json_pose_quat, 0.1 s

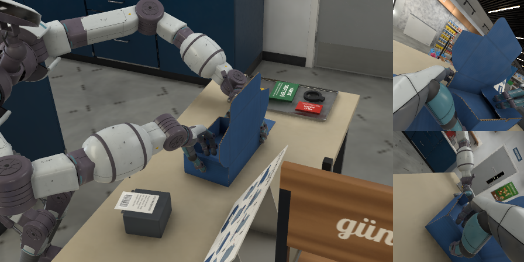R 828 -93 69, 36 11 -93, 11 98 16, 51, tips 21 19 153, 30 91 155, 6 91 155. L 900 112 39, -26 -88 -39, -95 30 -5, 119, tips 14 27 146, 34 -158 138, 6 -153 149. Base. Camera 1119 -1366 1084, -20 80 -57, 98 21 -4
{"right": {"position": [0.828, -0.093, 0.069], "rotation": [0.178, 0.069, 0.979, 0.070], "gripper": 0.051, "thumb": [0.021, 0.019, 0.153], "index": [0.030, 0.091, 0.155], "middle": [0.006, 0.091, 0.155]}, "left": {"position": [0.900, 0.112, 0.039], "rotation": [0.434, 0.482, -0.681, 0.342], "gripper": 0.119, "thumb": [0.014, 0.027, 0.146], "index": [0.034, -0.158, 0.138], "middle": [0.006, -0.153, 0.149]}, "base": [0.000, 0.000, 0.000]}

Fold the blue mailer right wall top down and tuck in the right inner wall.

{"right": {"position": [0.828, -0.093, 0.068], "rotation": [0.179, 0.068, 0.979, 0.070], "gripper": 0.049, "thumb": [0.021, 0.021, 0.153], "index": [0.030, 0.089, 0.155]}, "left": {"position": [0.900, 0.112, 0.038], "rotation": [0.435, 0.483, -0.681, 0.338], "thumb": [0.015, 0.017, 0.150], "index": [0.034, -0.152, 0.142], "middle": [0.006, -0.148, 0.151]}}
